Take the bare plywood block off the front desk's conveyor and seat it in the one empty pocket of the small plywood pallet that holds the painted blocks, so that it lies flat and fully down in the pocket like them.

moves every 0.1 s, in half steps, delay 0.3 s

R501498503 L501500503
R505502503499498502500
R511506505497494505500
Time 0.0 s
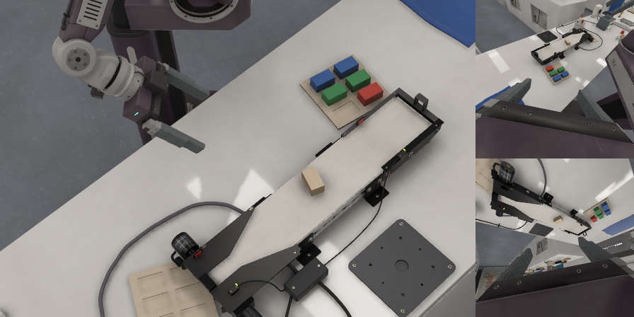C558 R460799456573568494504505600110e437717505 L548801595491568427402505517110e503718638

R521510508491490511500
R529514511488486516500
R535518512486480519500
R536522513483478520500
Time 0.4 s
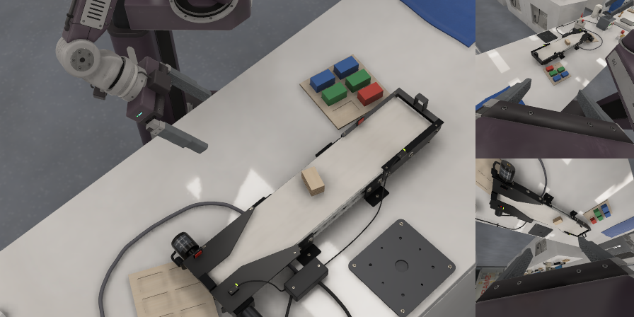C558 R461800456571570495501507600110e438717505 L548801595491568427402505517110e503718638

R538522512482476522500
R535520512482476522500
R531518510480474521500
R530518509478474520500
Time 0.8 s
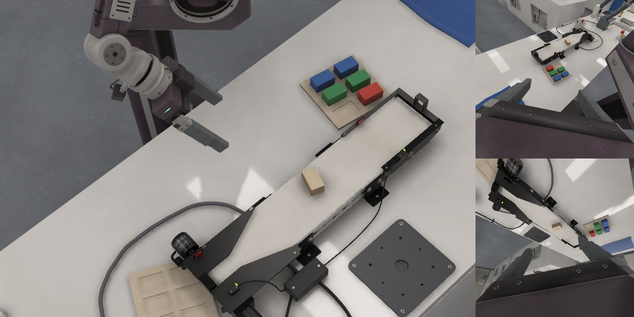C558 R468805458562578496485517597110e444714508 L548801595491568427402505517110e503718638

R530518509481474519500
R528518508481474519500
R528518508481472516500
R528518508481472516500
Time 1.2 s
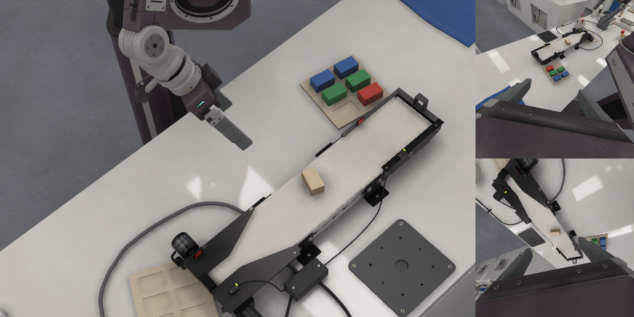C558 R475809460550586495464527589110e451711512 L548801595491568427402505517110e503718638

R526518507481472516500
R526516507481472516500
R526516507482472514500
R526518507482472514500
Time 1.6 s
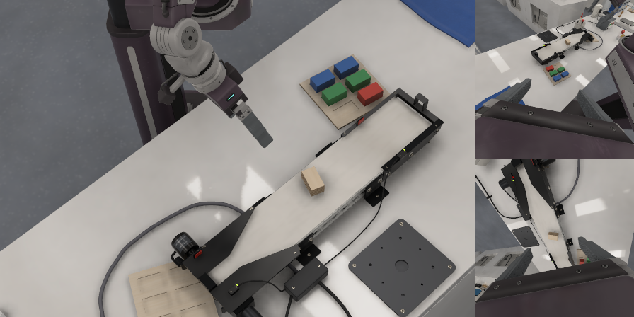C558 R481813461540591492443532576110e455710515 L548801595491568427402505517110e503718638

R525518506482470514500
R526518504482470514500
R525518506483470513500
R527518505481470512500
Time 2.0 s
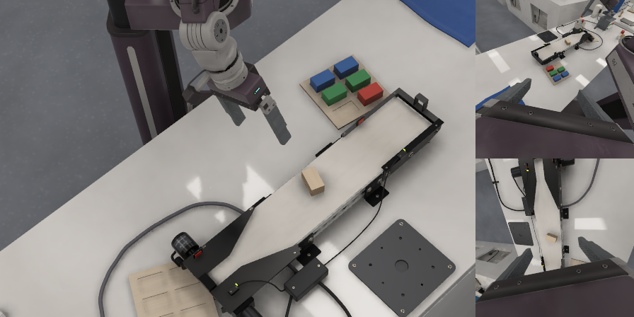C558 R487818462532594487425533557110e459709516 L548801595491568427402505517110e503718638

R527520505483470513500
R526520504483470513500
R526520504483470513500
R526522504483470513487
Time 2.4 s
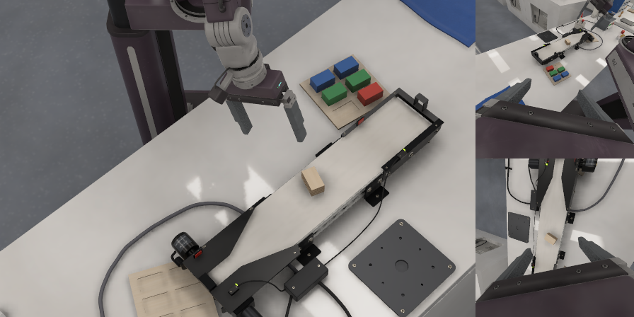C558 R493822463526595480412531535110e463710517 L548801595491568427402505517110e503718638

R526524504483468513500
R526524504483468513475
R527526503484468511500
R527528503485468512487
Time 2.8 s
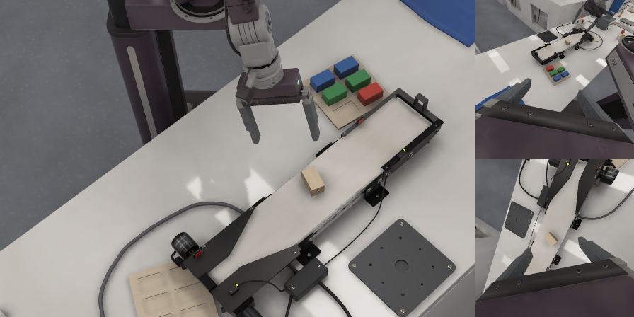C558 R498827463521594474404525511099e468711515 L548801595491568427402505517110e503718638

R528532501485470512500
R526532500485470512488
R522532499485474512500
R515532498486478510500
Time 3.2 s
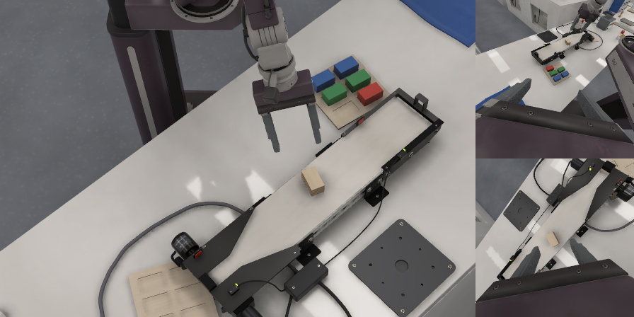C558 R504834463519593468402515485072e474714511 L548801595491568427402505517110e503718638

R511528497490482508500
R507524497493484507500 L497498501
R503518499495490504500
R500510500496496502500
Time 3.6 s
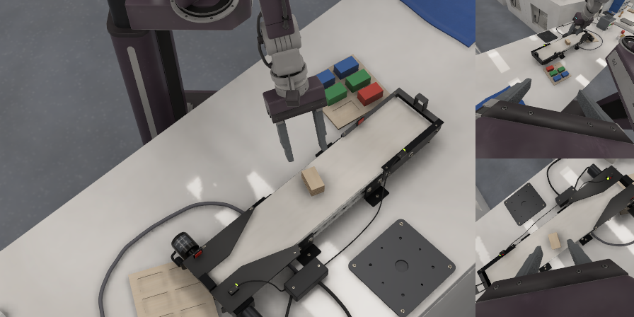C558 R508841463517591463406504467060e482719506 L548801595491568427402505517110e503718638

R497502501499498502500
hold
hold
hold
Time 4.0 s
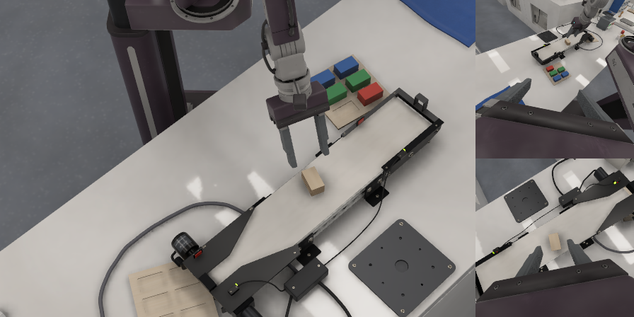C558 R509845462516591461408500461060e486722504 L548801595491568427402505517110e503718638

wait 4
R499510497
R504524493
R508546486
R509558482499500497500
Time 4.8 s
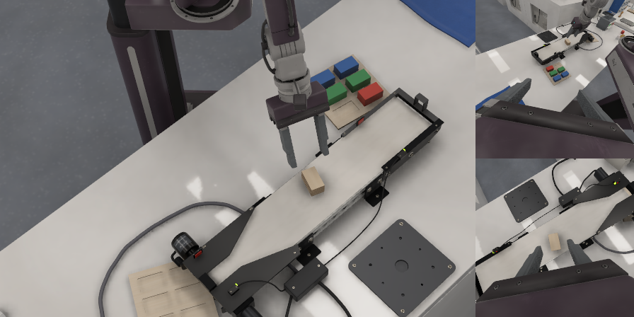C558 R509845462516591461408500461060e486722504 L548801595491568427402505517110e503718638

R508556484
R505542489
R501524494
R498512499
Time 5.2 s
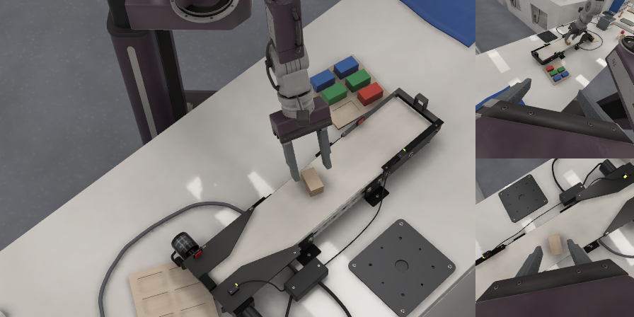C558 R511855459517591461408500461060e490730497 L548801595491568427402505517110e502718638

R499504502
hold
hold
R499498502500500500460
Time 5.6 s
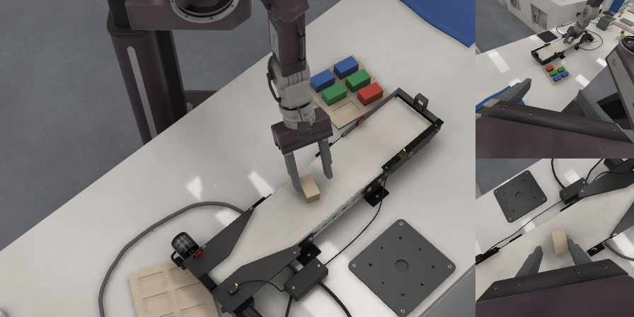C558 R511860457517590461408500461060e493736493 L548801595491568427402505517110e503718638

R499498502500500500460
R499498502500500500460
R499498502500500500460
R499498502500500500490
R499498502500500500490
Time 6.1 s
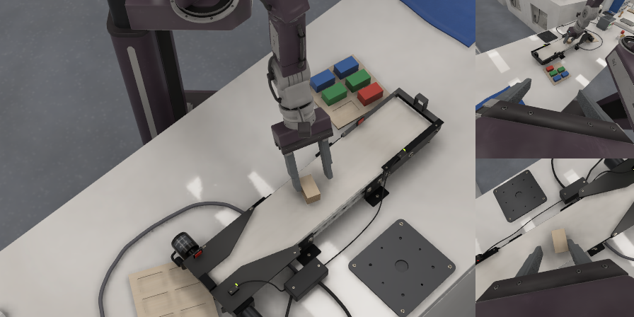C558 R511861457517590461408500461048e493736493 L548801595491568427402505517110e503718638

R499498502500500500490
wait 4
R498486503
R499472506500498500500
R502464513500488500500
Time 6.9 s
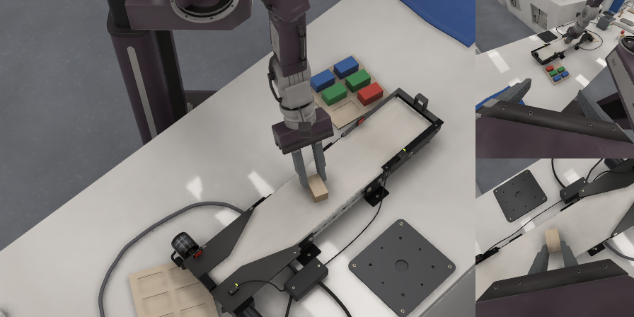C558 R512860457517591461408500461029e493736493 L548801595491568427402505517110e503718638

R506462520500476500500
R510462530500468500500
R514464537500464500500
R516470543501460498500
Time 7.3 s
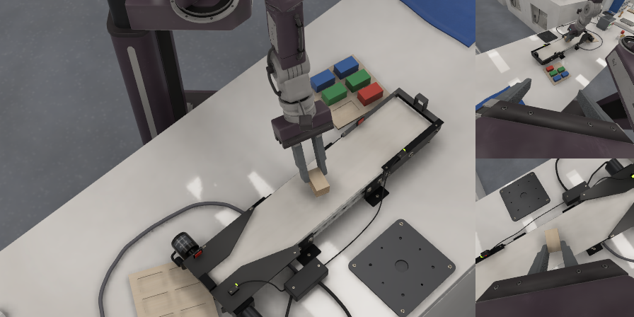C558 R512855459519591462410500455029e491732495 L548801595491568427402504517110e503718638

R515476544501460498500
R515482544501460498500
R516486546500460500500
R515490547500460500500
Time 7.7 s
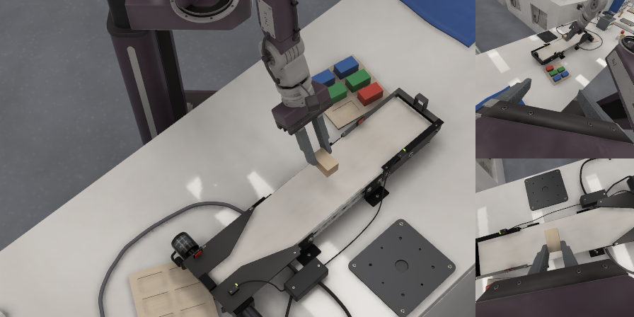C558 R515848467528591468425500433029e487725500 L548801595491568427402505517110e503718638

R514492546501460498500
R514494546501462498500
R512496545501462498500
R511500547500460500500
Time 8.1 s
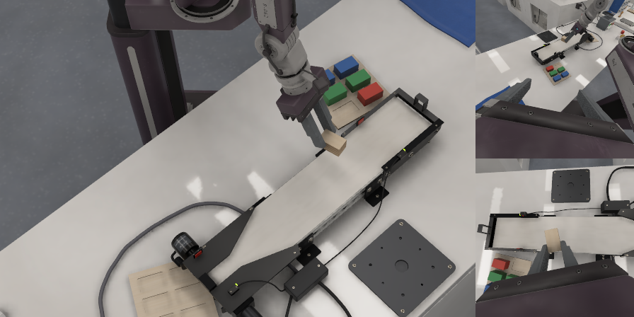C558 R519846476536591477447499415029e485722503 L548801595491568427402505517110e503718638

R510502549500460500500
R511506547501460498500
R509508546501460498500
R507510545500462500500
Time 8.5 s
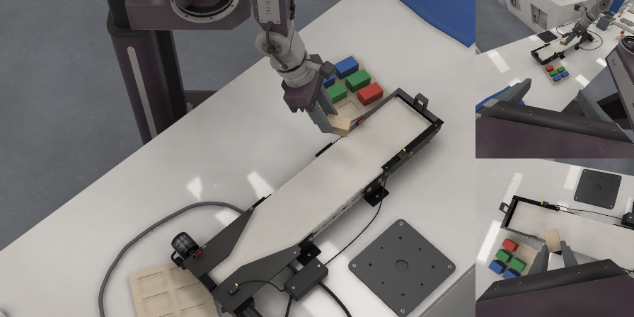C558 R521845485541591488473499404029e485722504 L548801595491568427402505517110e503718638

R506512546502462501500
R505516545502460501500
R504520543501460498500
R504526543501462498500
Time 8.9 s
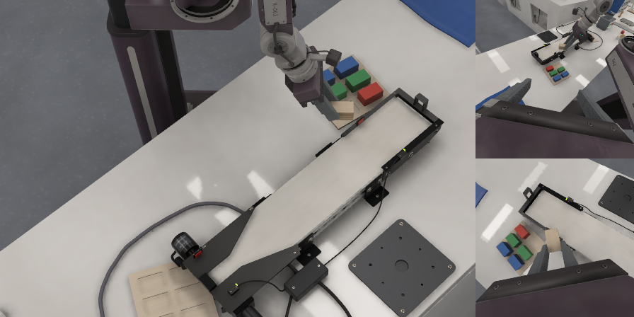C558 R524847495543591500501499400029e487723503 L548801595491568427402505517110e503718638

R505528538500464500500
R502530532500466500500
R500530526500470500500
R500528519500476500500
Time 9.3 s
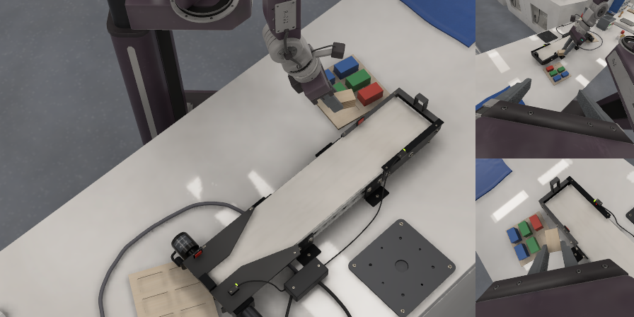C558 R525852503541590513529500404029e491727501 L548801595491568427402505517110e502718638

R500524514500480500500
R498520511498484499500
R497514508498488499500
R500508504
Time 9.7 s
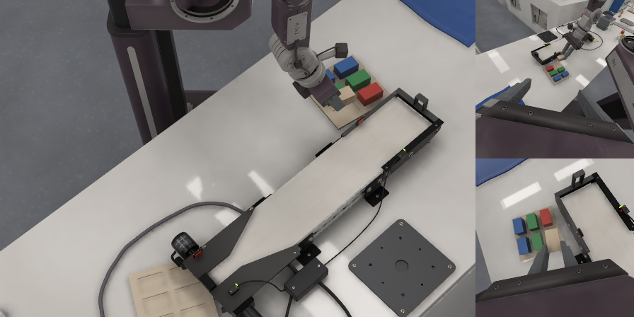C558 R526859508537591521548500412029e496733499 L548801595491568427402505517110e502718638

R499502502500496500500
hold
R497498501
hold
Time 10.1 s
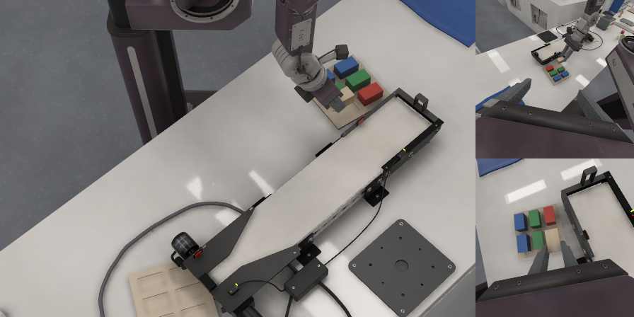C558 R526862510536591523555500416029e498737497 L548801595491568427402505517110e503718638

hold
R507506507
R516516512
R516528512
R509536508500502500500
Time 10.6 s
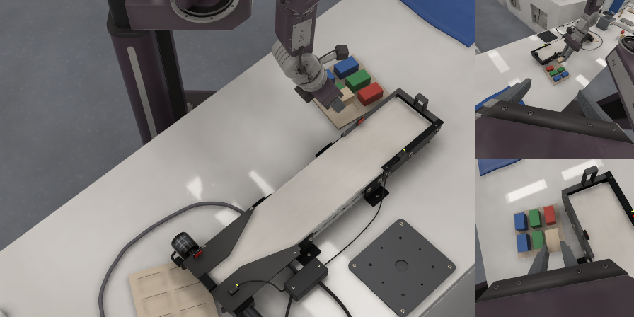C558 R526862510535591523555500417029e498737497 L548801595491568427402505517110e503718638

R504536505
R499528502499500502500
R497518501
R497512501500500500500
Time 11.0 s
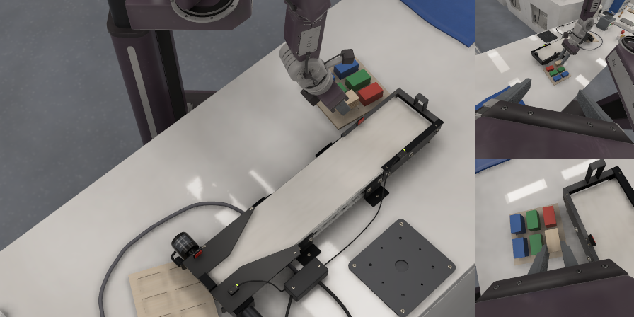C558 R529869512535591523555500416029e503742497 L548801595491568427402505517110e503718638

R499508502
R499506502
hold
hold
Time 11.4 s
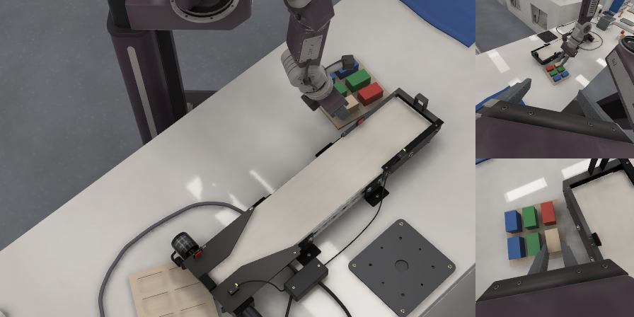C558 R529873512535591523555500417029e505747496 L548801595491568427402505517110e502718638

hold
hold
R498500499500500500510
R498500499500500500506
hold
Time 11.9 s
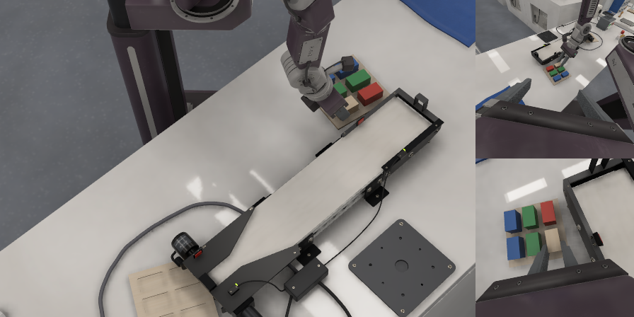C558 R529874512535591524555501417029e506748495 L548801595491568427402505517110e503718638

R499498502
hold
hold
R497492501
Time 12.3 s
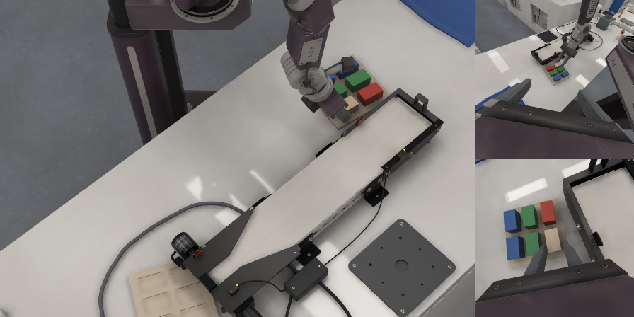C558 R529874512535591524555501417037e506749495 L548801595491568427402505517110e503718638

R497484501
R496470500
R494454499
R490434496500500500530
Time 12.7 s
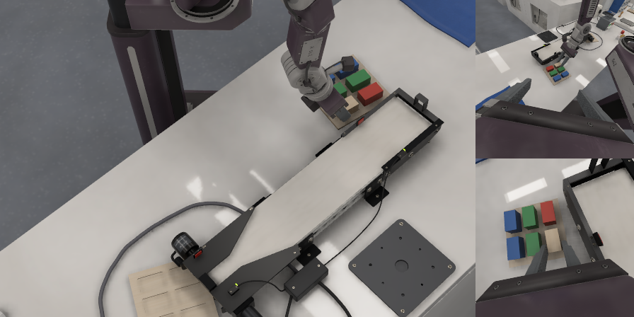C558 R529874512535591524555501417035e506748495 L548801595491568427402505517110e502718638

R485416493
R482412491
R480420490
R482438491
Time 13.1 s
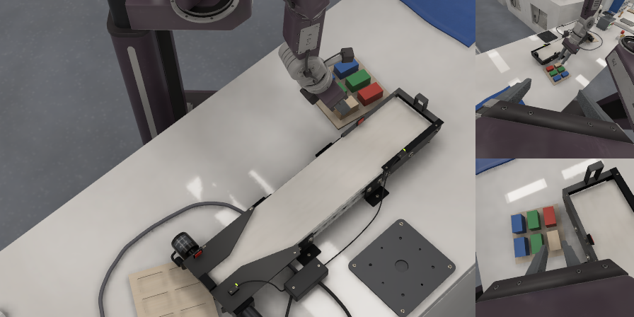C558 R528864511535591523555500416035e501739498 L548801595491568427402504517110e502718638

R487460494
R492478497
hold
hold
